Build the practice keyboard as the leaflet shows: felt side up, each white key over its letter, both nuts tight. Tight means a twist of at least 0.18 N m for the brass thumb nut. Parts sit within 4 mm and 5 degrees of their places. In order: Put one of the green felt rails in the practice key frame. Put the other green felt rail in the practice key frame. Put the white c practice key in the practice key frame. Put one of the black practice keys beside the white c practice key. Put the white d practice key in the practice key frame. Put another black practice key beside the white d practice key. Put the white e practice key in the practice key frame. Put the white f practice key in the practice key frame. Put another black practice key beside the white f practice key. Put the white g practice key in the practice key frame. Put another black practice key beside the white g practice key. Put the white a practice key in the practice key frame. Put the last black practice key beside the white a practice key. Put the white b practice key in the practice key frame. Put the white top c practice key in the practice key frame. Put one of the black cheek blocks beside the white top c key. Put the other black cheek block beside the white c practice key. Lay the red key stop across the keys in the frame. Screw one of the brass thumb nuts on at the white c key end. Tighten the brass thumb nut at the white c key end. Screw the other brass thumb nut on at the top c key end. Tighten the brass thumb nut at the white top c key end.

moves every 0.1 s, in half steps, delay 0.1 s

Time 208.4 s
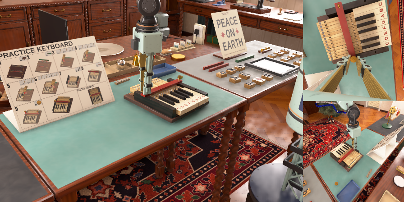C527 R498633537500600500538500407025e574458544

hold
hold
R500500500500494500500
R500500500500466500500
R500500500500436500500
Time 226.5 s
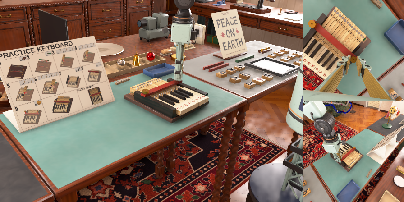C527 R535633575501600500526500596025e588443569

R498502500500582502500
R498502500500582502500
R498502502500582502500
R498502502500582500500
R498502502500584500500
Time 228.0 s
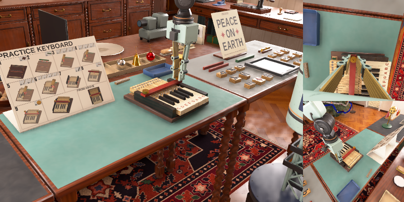C527 R535633575500600500559500419025e588443569

R500500500500576500500
R500500500500550500500
hold
hold
hold
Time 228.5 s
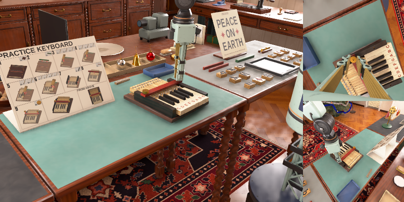C527 R535633575500600500519500402025e588443569

R498500500500500500510
R500500500500500500509
hold
hold
hold
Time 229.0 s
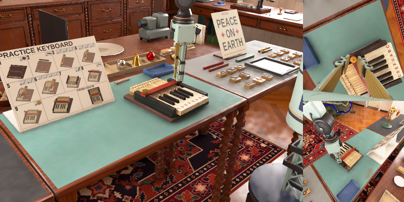C527 R535633575500600500519500402034e588443569

hold
R500500500500482500500
R500500500500450500500
R500500500500424500500
R500502500500416500500
R500502500500416500500
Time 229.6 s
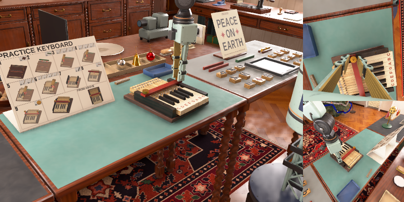C527 R535633575500600500548500412034e588443569

R500500500500416500500
R500498500500416500500
R500500500500416500500
R498502500500416500500
R500500500500416500500
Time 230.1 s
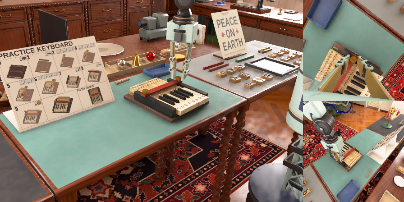C527 R535633575500600500595500469034e588443569

R500500500500416500500
R500500500500416500500
R500500500500416500500
R500500500500416500500
R500500500500416500500
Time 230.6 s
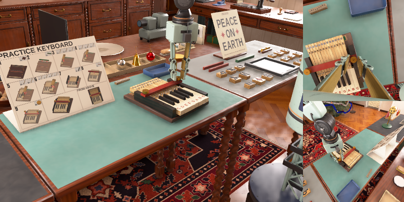C527 R535633575500600500590500544034e588443569

R498500500500416500500
R500500500500416500500
R500500500500416502500
R500502500500416500500
R500500500500416500500
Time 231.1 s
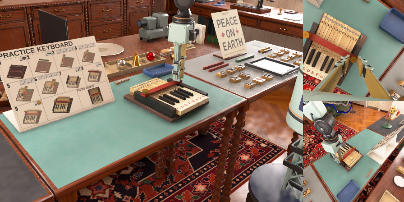C527 R535633575500600500534500594034e588443569

R500500500500416500500
R500500500500416500500
R500500500500416500500
R500500500500418500500
R500500500500416500500
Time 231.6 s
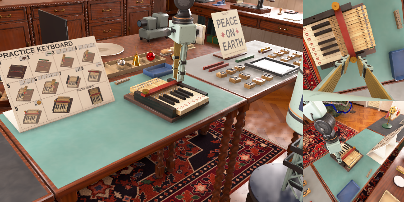C527 R535633575500600500460500592034e588443569

R500500500500416502500
R500500500500416500500
R500498500500416500500
R500500500500416500500
R500502500500416500500
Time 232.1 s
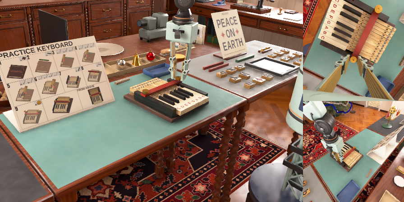C527 R535633575500600500408500538034e588443569

R500500500500416500500
R500500500500416500500
R500500500500416500500
R500500500500418500500
R500500500500416500500
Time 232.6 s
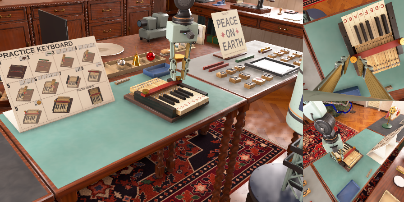C527 R535633575500600500407500464034e588443569

R500500500500416502500
R500500500500434502500
R500500500500468500500
hold
hold
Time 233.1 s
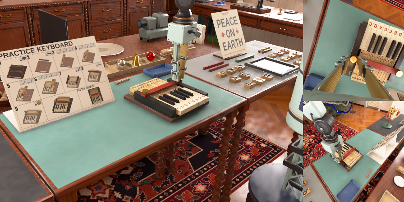C527 R535633575500600500444500417034e588443569

R500500500500500500500
hold
hold
R500500500500500500466
hold
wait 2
